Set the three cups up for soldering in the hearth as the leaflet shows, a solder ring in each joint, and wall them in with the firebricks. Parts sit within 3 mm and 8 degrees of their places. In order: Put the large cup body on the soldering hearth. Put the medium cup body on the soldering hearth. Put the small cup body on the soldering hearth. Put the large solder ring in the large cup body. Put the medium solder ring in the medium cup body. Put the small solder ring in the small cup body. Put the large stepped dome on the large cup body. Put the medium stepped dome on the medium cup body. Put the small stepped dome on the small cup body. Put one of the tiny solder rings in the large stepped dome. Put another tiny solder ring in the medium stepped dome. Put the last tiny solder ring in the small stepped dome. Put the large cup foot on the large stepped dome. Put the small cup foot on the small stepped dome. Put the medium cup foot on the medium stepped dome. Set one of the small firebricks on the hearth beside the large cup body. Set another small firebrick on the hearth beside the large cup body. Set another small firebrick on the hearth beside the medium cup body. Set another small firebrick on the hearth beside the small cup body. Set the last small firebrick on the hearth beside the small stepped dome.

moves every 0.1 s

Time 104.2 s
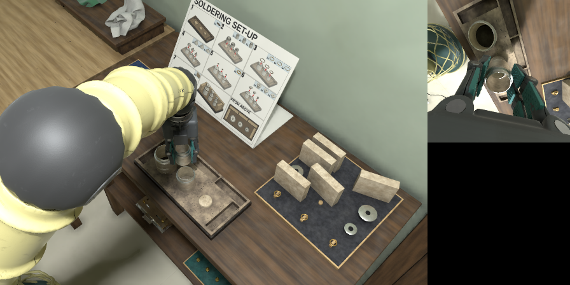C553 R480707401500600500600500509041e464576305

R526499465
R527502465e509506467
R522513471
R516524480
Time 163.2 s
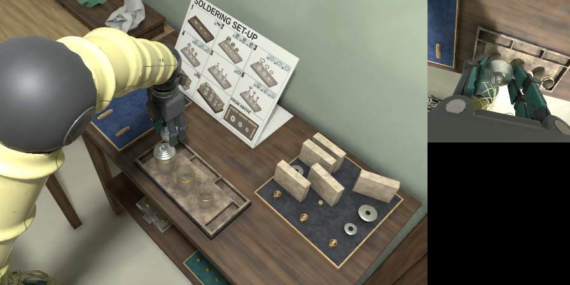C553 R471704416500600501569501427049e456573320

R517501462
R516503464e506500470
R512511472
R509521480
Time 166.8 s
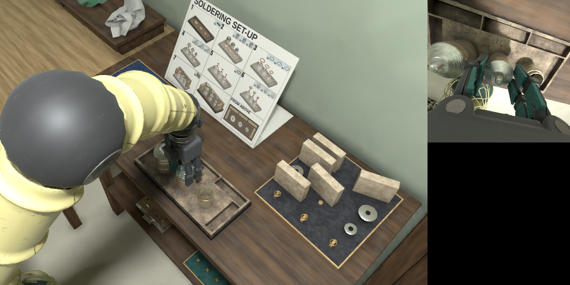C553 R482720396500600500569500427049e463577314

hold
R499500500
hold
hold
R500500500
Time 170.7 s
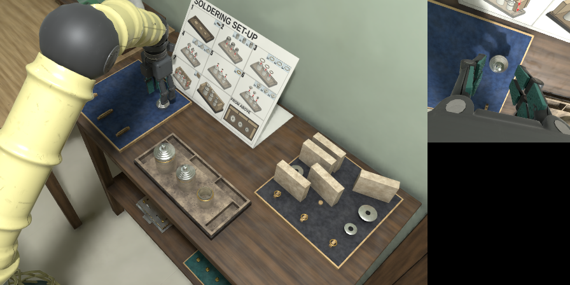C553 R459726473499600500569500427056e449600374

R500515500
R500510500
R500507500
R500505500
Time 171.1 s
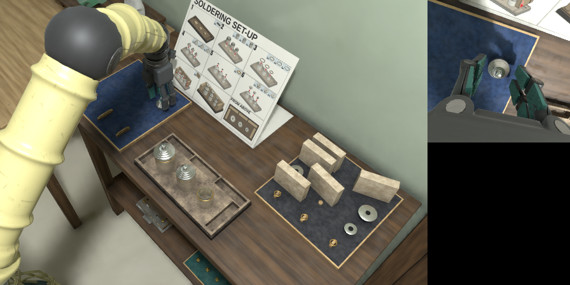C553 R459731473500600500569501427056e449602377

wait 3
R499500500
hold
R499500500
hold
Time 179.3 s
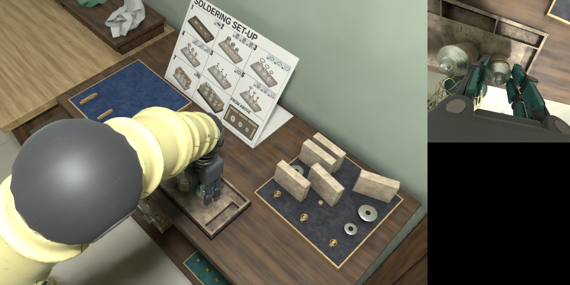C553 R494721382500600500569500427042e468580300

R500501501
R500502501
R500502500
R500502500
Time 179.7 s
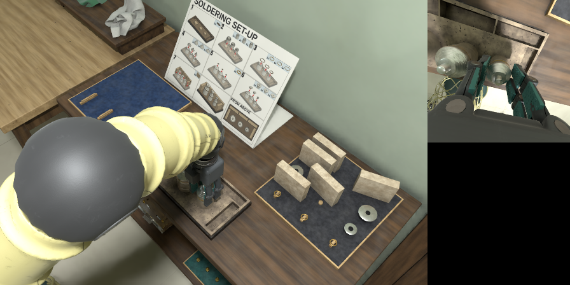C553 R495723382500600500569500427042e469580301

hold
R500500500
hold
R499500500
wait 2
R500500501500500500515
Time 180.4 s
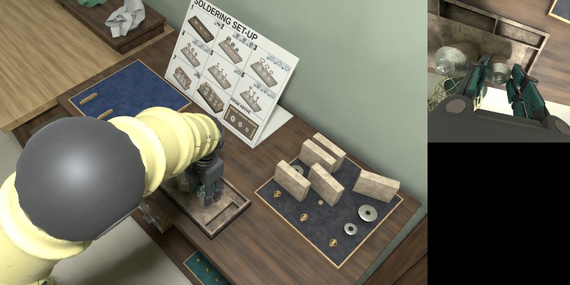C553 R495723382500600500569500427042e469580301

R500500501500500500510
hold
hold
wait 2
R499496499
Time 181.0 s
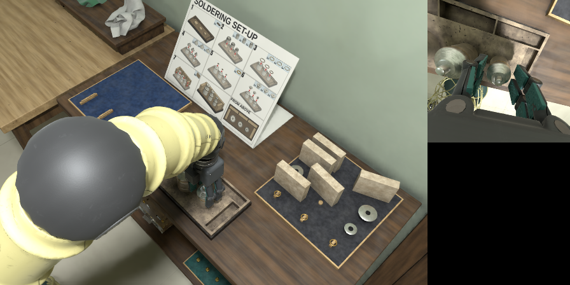C553 R495723383500600500569500427052e469580301

R499492499
R499485499e497497489
R499478500
R501471499
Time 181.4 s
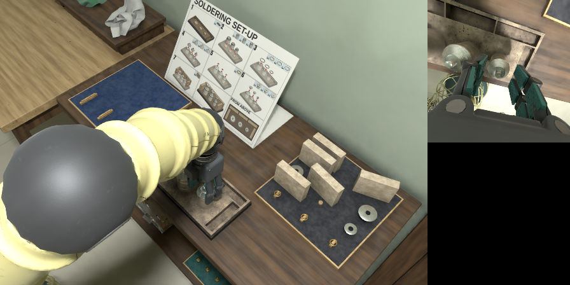C553 R495717382500600500569500427052e467578297

R505469498
R519477496e502502482
R534488494500500500494
R543496494
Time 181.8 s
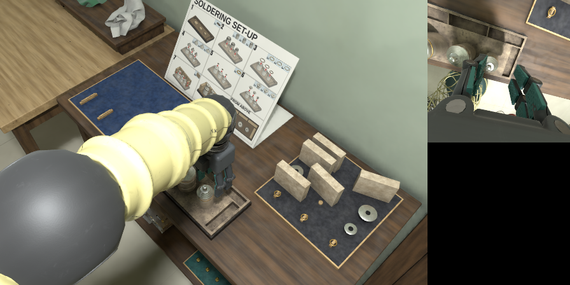C553 R503706380500600500569500427051e467579289

R542499494e517514495
R542500494
R543501493500501499494
R543501492e516515497
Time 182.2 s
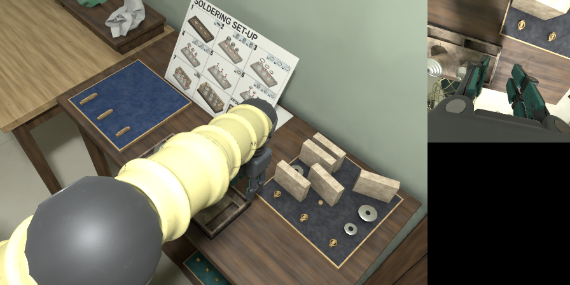C553 R522706378500600500568501427040e475585287

R541500492
R542502491
R543503492500501500490e517517500
R543506494
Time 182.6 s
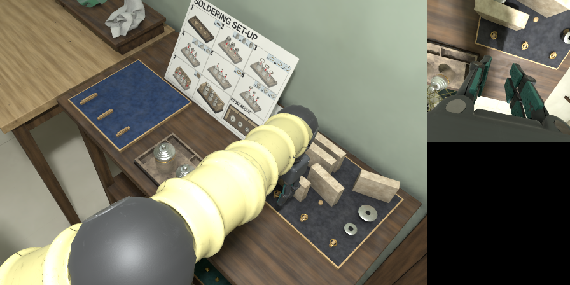C553 R541707374499600500568501426030e482592286

R542511495
R536520496e518521509
R528528498
R515533499e514518509
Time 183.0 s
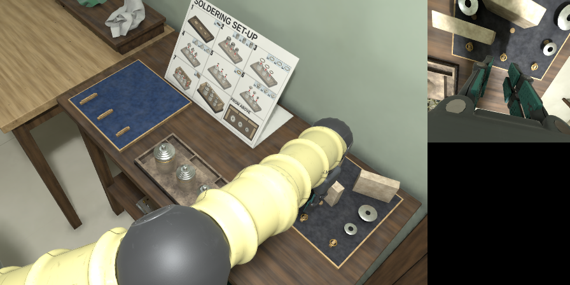C553 R558716372499600500567501426030e491602290

R504533500
R498528500
R498521501500500499500e506508504
R499514500
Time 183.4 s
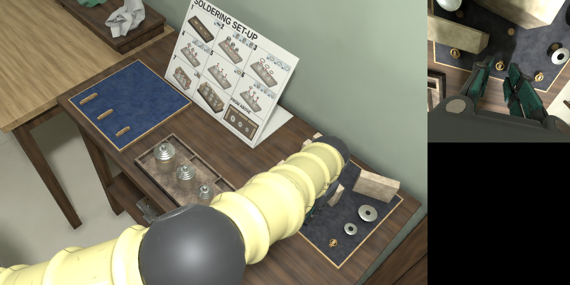C553 R559728372499600500567500426030e494607293

R500509499
R499507499
R498505500
hold
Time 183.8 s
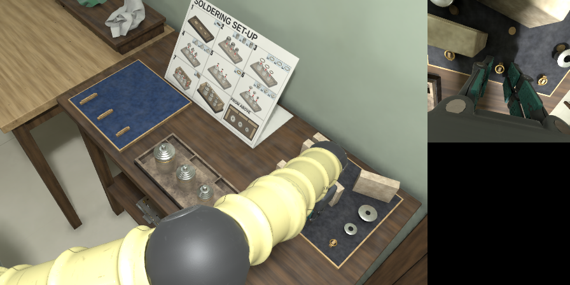C553 R559732372500600500567500426030e495609293

hold
hold
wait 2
R500499501
hold
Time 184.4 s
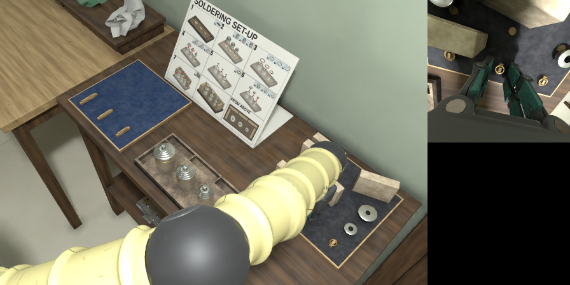C553 R559732372500600500567500426030e495609293

hold
hold
R499502500
R500504501
R500505501
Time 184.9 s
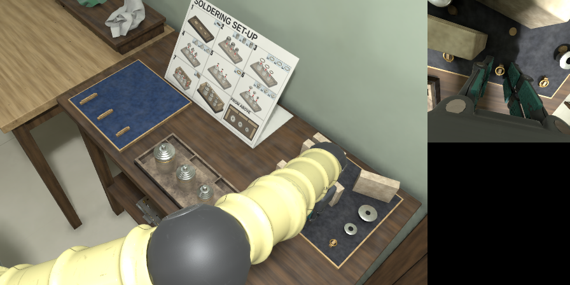C553 R559733372500600500567500426030e496609294

R500504501
R500504500
R500503500
R500503500
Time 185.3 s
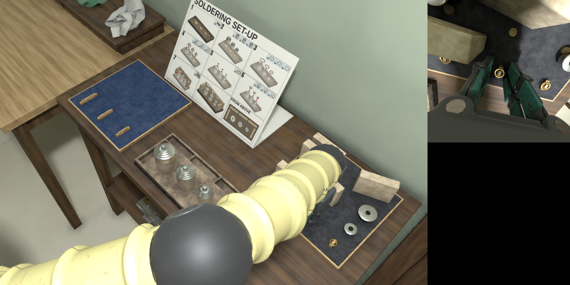C553 R559735372500600500567500426030e496610295

R500503500
hold
hold
hold
R499499500500500500492
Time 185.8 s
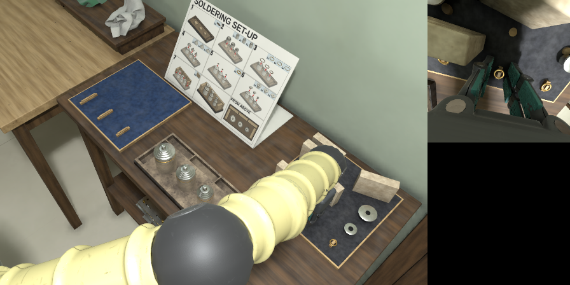C553 R560736372500600500567500426030e497610295

R500499499
hold
hold
R499499500500500499490
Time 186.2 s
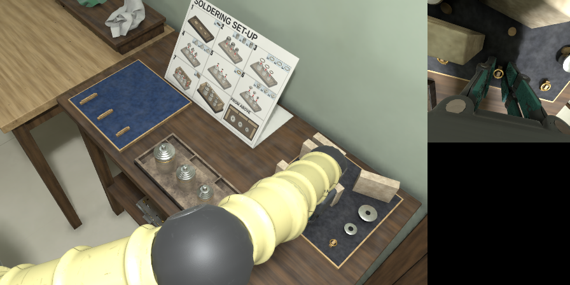C553 R560736372499600500567501426022e497611295

hold
hold
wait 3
R499497501
R499494501
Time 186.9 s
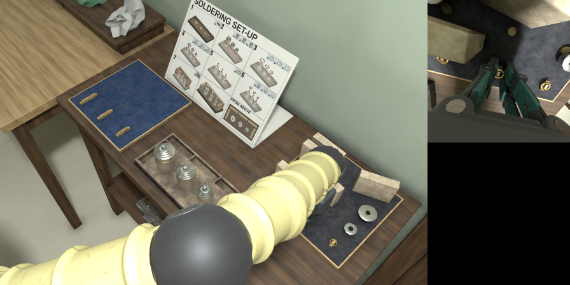C553 R560736372500600500567500426014e496610295

R499491500
R500487500e498498495
R500481500
R500476500
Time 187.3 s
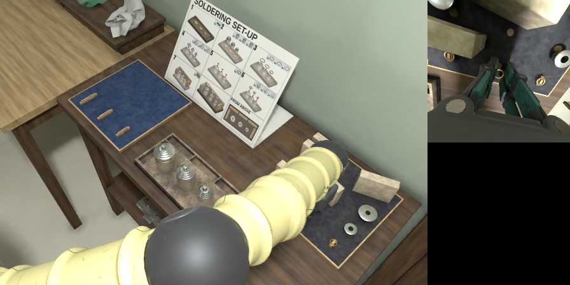C553 R560730372500600500567500426014e495608293

R500469501
R499463502
R495461504e490486493
R488462506
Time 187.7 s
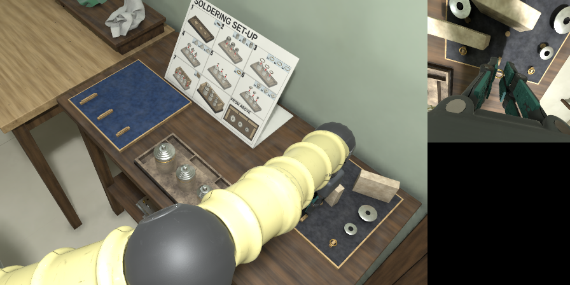C553 R559715372500600501567500426014e490602290

R477471509
R467481513
R461490516e486484504
R460495517
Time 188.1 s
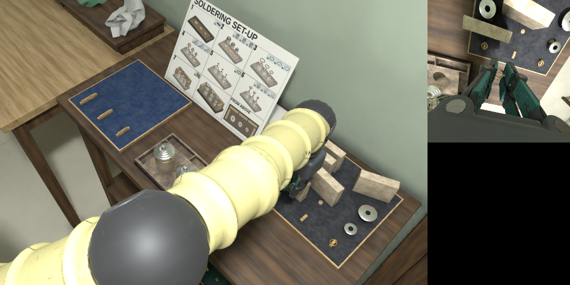C553 R546706378501600500567500426014e483594290

R461498517
R462498518
R460499518500500501500e489489509
R459500517
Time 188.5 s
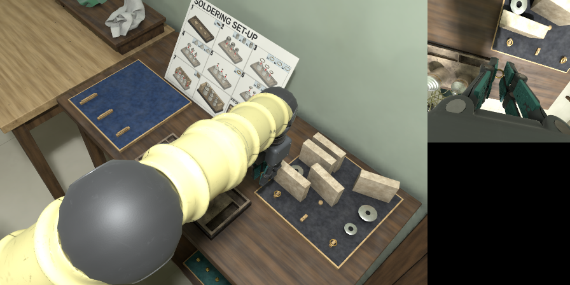C553 R528705385501600500567500426014e477587294

R460500516
R460499517e487489511
R459498518
R458499518
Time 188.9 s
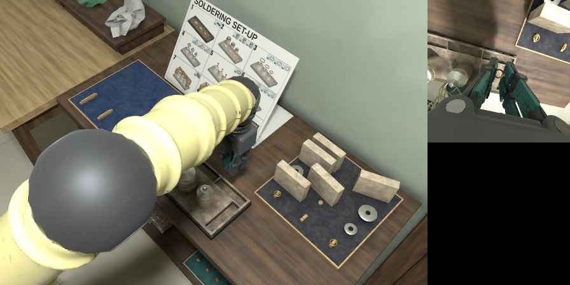C553 R511705393500600500567500426014e471582300

R458500518e486489515
R459500519
R462501518
R462501519e488494518
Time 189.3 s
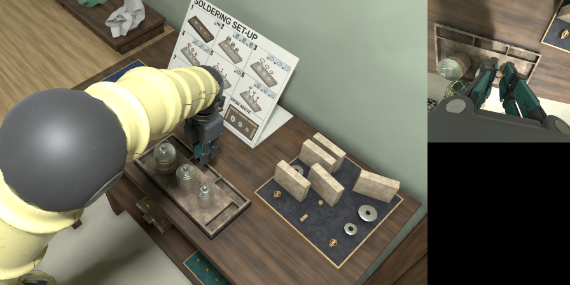C553 R492705401500600500567500426014e463576308

R461501519
R459501518
R461501516
R466502514e488496515
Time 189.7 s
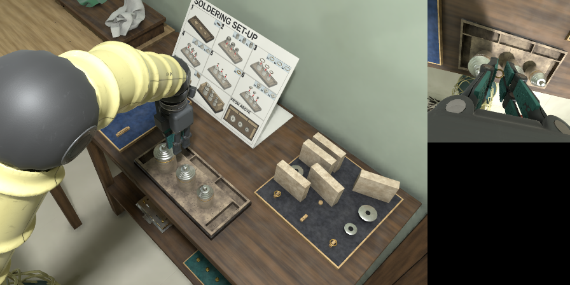C553 R477706408500600500567500426014e456573317

R474505511
R483507507
R490507503
R496506500
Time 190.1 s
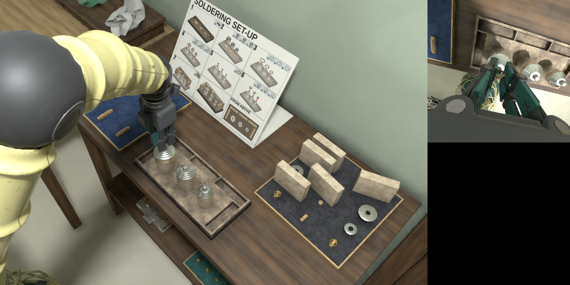C553 R467708412500600500567500426014e452572322

R500504499
R501503500
R500502500
R499502500
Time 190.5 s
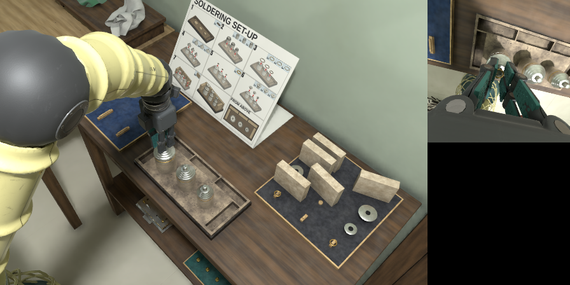C553 R467710412500600500567500426014e453573323

R500501500
hold
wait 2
R499500500
R499500499
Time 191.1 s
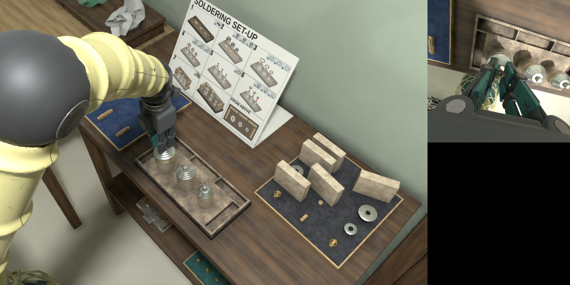C553 R467711412500600500567500426014e453573323

R499500499
R499500499
hold
hold
R500500500
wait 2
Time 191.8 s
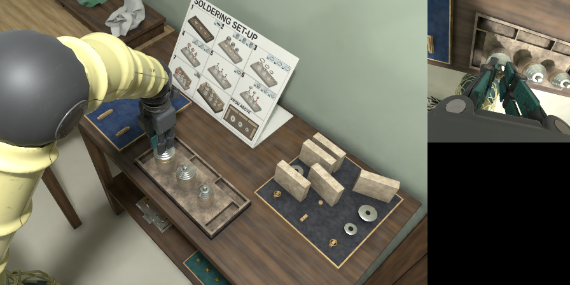C553 R466711412500600500567500426014e453573323

hold
R500500500
hold
R501502500
R500503500
R500503500
R499503500
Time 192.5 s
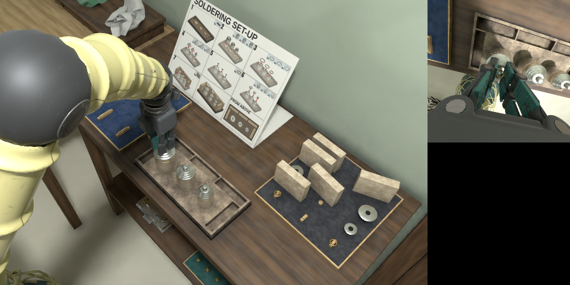C553 R467712412500600500567500426014e453573324

hold
R500501500
hold
hold
hold
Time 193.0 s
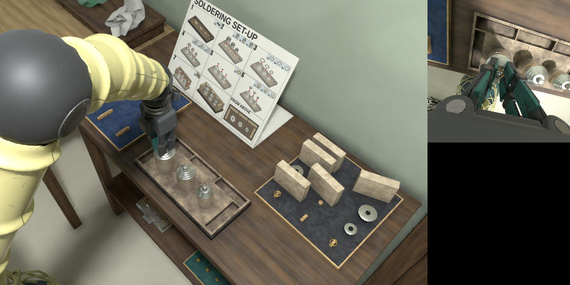C553 R467713411500600500567500426014e453573324

R500500501500500500516
hold
R499500500
hold
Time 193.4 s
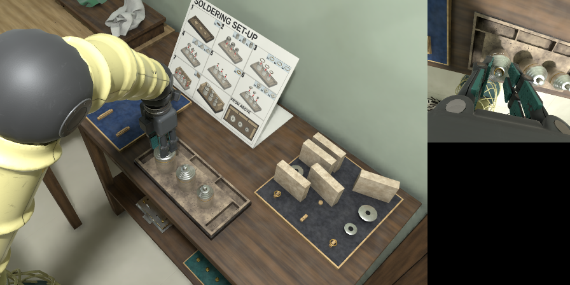C553 R467713412500600500567500426031e453573324

hold
hold
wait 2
R500496500
R500492500
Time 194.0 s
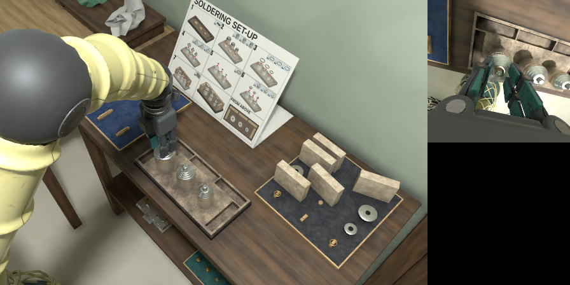C553 R467713412500600500567500426031e453573324

R503487498
R509485495e504498485
R519489490
R528495485
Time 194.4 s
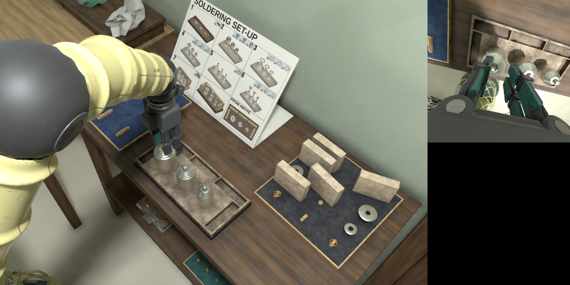C553 R470707410500600500567500426031e455572318

R533499483e516507480
R536501482
R538501480
R538500480e515508480
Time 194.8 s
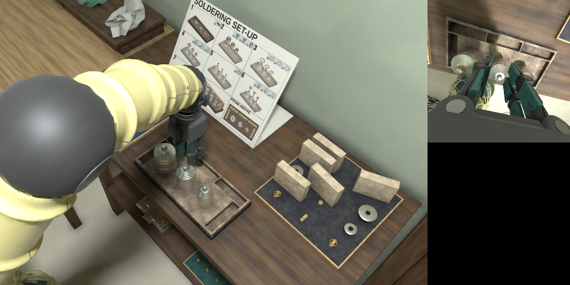C553 R487707401499600500567501426031e462576309

R538500479
R538501478
R537500479e514509481
R537498480
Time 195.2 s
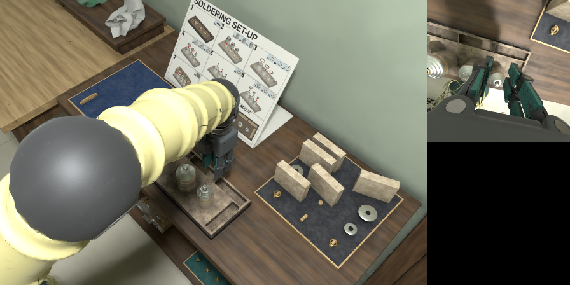C553 R502707393499600500567501426031e469580299

R537499479e513510482
R537501480
R538501480
R539500480e513513486
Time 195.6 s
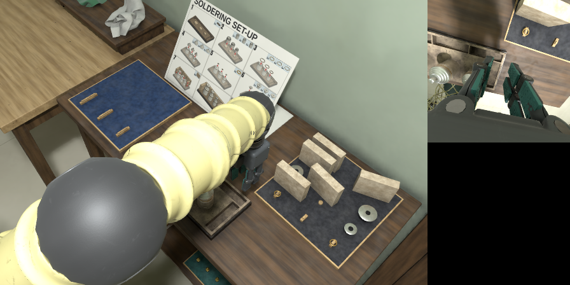C553 R521707382499600500567501426031e475585292

R539500479
R538501478
R539500478e512513486
R539499479
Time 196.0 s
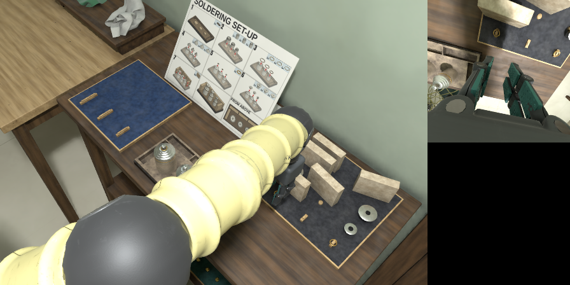C553 R539707373499600500567501426031e481591285

R539499479
R538500479e512515490
R537500480
R537501480
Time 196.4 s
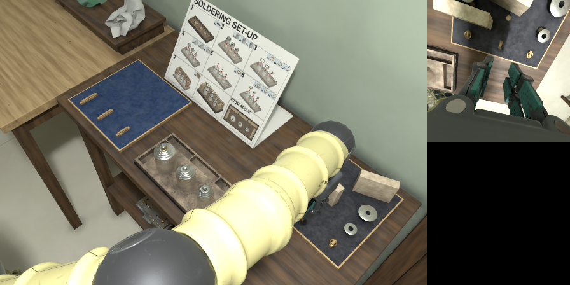C553 R554707365499600500567501426031e486598280

R537505481e513517496
R535511483
R530520486
R523528491
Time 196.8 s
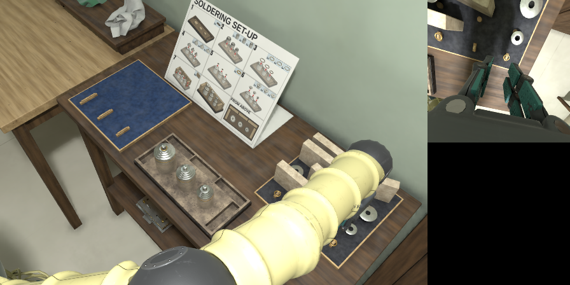C553 R570711356499600500567501426031e493606279

R512532497e513518505
R504533501
R500528501
R499521500
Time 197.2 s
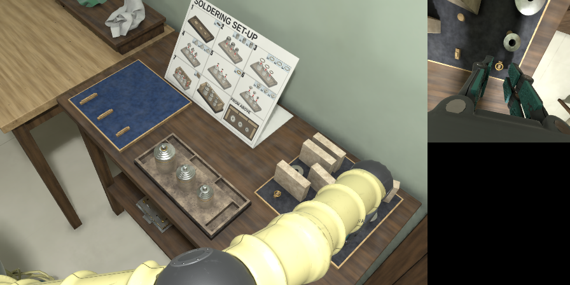C553 R576727355499600500567500426031e498613282

R499514500
R498509500
R498505500
R499503500
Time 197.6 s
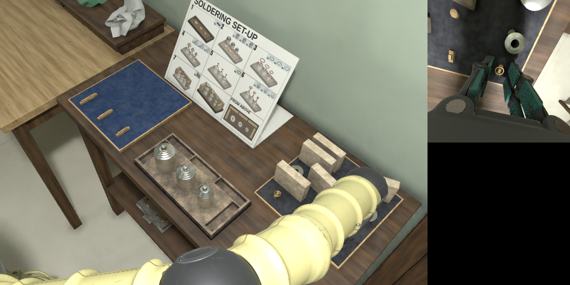C553 R575732355500600500567500426031e499615283

R499501500
R499500500
hold
hold
R500501500
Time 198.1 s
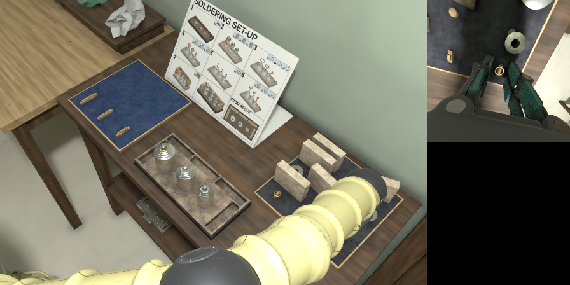C553 R575732355500600500567500426031e499615283

R500503499
R500504499
R500504499e502504497
R500504499
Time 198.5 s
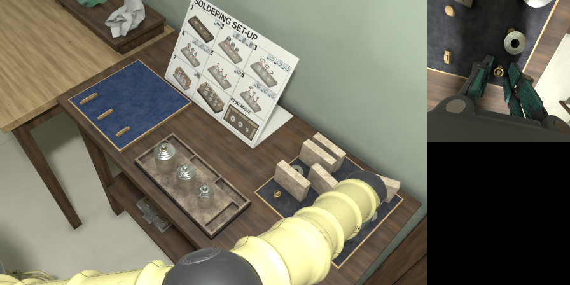C553 R576734354500600500567500426031e499616283

R500503499
R500502500
R499501500
hold
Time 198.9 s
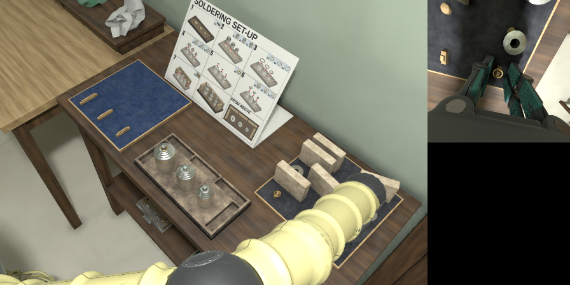C553 R576736354500600500567500426031e500617283

hold
hold
R499500501500500500492
R499500501500500500482
hold
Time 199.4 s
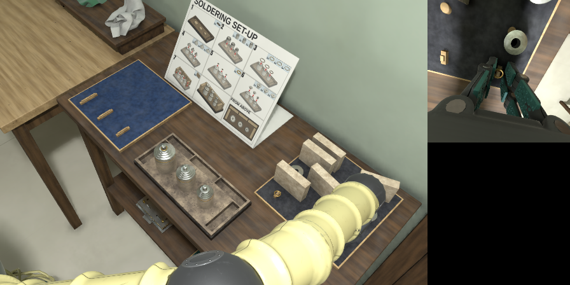C553 R576736354500600500567500426019e500617283

hold
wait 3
R499497500
R499494500
R498491500
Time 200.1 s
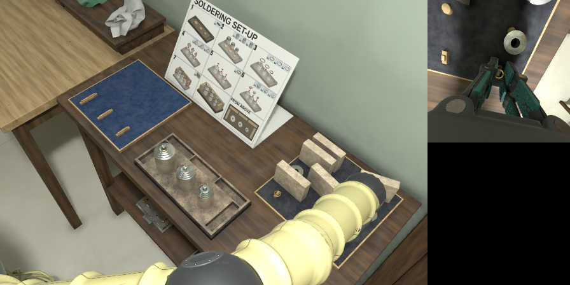C553 R576735354500600500567500426015e500616283

R498488500
R498481501
R499473501
R499464501e491488494
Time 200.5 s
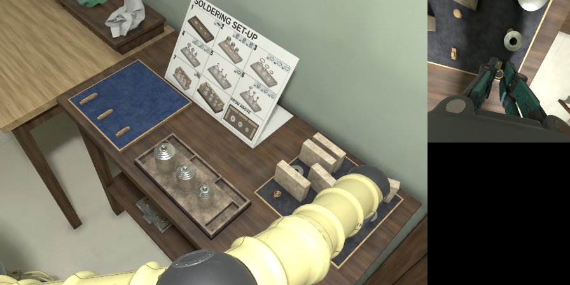C553 R575729354500600500567500426015e497613281

R498459502
R493459505
R487462509e488481497
R475472512
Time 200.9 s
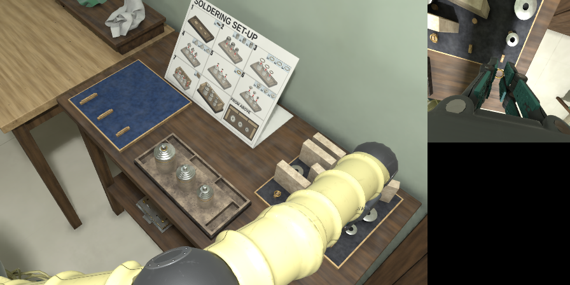C553 R572709356500600500567500426015e492605279

R465484514
R460493516e485483500
R458497517
R458499516
